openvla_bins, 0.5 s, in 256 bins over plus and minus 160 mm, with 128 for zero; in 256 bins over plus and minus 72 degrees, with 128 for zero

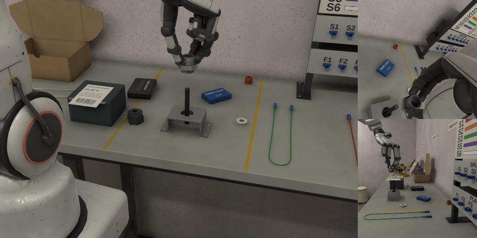R 19 -149 938, 0 87 49, 85 -26 46, 21, tips 22 47 176, 33 89 178, 9 89 177, -14 61 79, -31 59 72. Camera 1418, 0 -86 -51

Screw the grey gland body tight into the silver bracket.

129 123 134 128 118 123 12 127 123 130 128 130 129 128 131 129 128 128 128 128 128 128
